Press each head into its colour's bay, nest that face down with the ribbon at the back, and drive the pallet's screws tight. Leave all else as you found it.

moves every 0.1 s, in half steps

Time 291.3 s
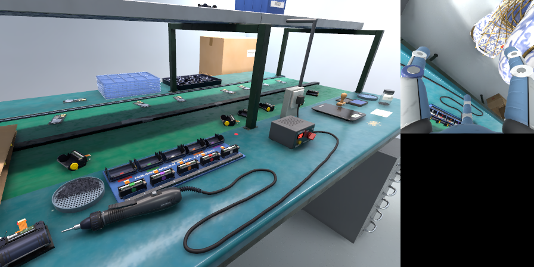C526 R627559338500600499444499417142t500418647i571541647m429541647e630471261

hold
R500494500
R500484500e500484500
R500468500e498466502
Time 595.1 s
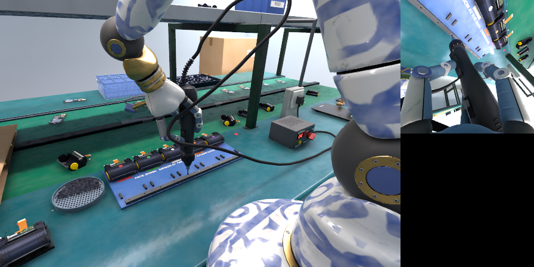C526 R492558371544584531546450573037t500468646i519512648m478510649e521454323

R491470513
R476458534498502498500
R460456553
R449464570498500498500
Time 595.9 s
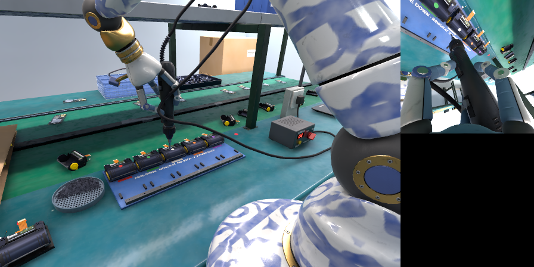C526 R475547393545585528546451574037t500467646i520511648m478510649e511464335

R461508551
R474510534
R485510519
hold
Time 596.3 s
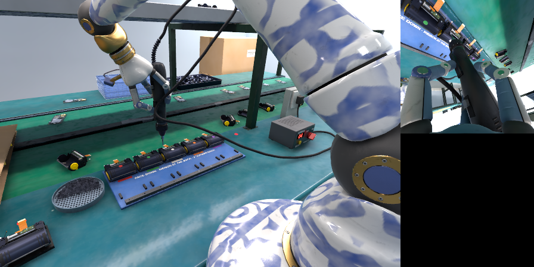C526 R469550401545585529545451574037t500467646i520511648m478510649e506472341

R498500500
hold
hold
hold
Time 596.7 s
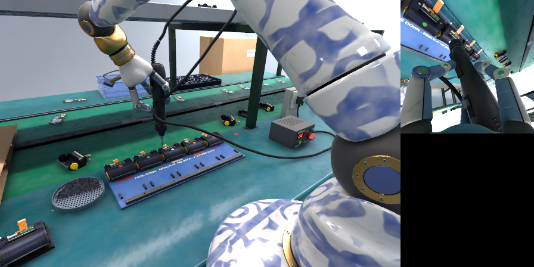C526 R469550402545584529545450574037t500467646i520511648m478510649e506472341

hold
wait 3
R496498500
R492500501
hold
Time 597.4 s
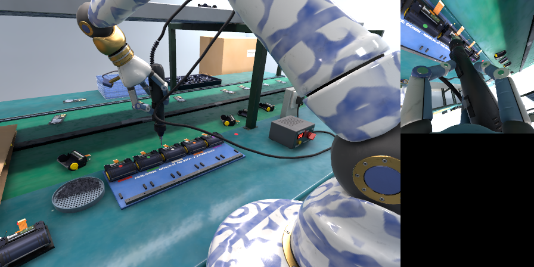C526 R468551402545585529545450574037t500467646i520511648m478510649e505473341

R498500498
R500502498
R498508500
hold
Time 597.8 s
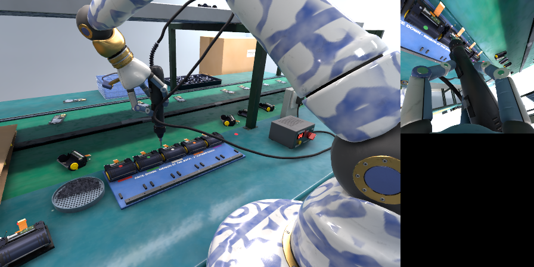C526 R467552402545584529545450574037t500467646i520511648m478510649e504474341

R500500500
hold
hold
R500504498t500517495i475485485m527487485
